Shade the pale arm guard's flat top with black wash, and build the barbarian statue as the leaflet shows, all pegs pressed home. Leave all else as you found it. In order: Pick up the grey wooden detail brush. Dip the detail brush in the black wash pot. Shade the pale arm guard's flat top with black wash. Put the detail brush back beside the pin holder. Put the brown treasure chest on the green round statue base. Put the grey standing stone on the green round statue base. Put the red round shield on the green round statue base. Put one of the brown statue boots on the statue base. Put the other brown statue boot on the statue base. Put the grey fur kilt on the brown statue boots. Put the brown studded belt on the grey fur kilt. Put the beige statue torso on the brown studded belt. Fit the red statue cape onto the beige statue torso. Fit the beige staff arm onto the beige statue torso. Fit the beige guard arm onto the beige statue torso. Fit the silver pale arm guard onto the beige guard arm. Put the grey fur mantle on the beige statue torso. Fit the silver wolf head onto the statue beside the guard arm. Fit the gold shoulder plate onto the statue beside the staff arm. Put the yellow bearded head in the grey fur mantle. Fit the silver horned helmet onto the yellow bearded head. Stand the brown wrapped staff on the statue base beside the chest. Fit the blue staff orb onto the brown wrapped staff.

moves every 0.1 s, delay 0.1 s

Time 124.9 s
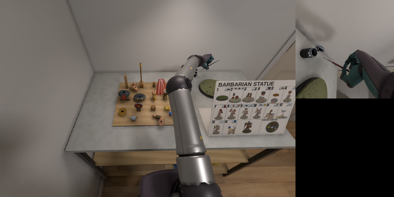C549 R610641449574567504523470592000t518537607i519552608m506544568r490541561l479540555e530593342

R500500499
hold
hold
hold
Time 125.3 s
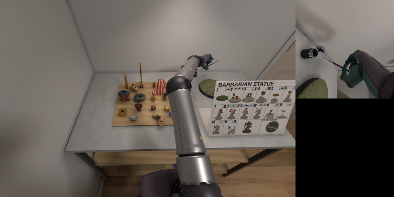C549 R610641449574567504523470592000t518537607i519552608m506544568r490541561l479540555e530593342

hold
R499499499
hold
hold
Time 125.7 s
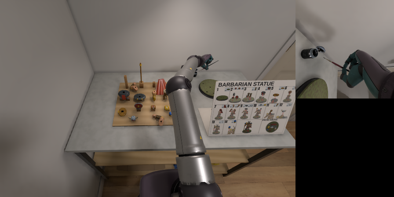C549 R610641449574567504523470592000t518537607i519552608m506544568r490541561l479540555e530593342

R499500499499499501500
R498502500498498501500
R497505501496497502500
R496508502495496503500
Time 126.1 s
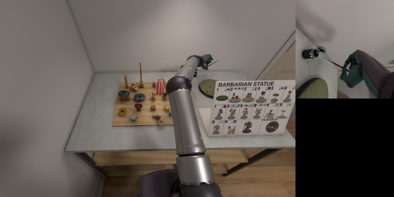C549 R609642449573568504522472594000t518537607i519552608m506544568r490541561l479540555e531592342

R495510503
R493512504498498502500
R491514506
R492515506t499502499
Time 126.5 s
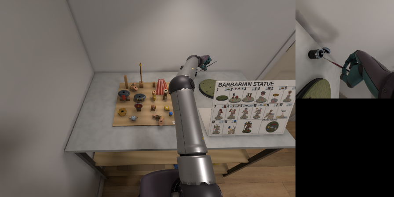C549 R607646451571570503519476595000t518537607i519552608m506544568r490541561l479540555e533594343

R493515505
R493513504
R494510503
R496506502
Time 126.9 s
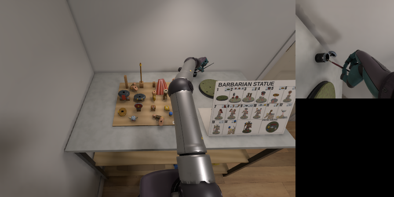C549 R604651453571570503520476595000t518537607i519552608m506544568r490541561l479540555e533598344

hold
hold
R503495497
R506489495
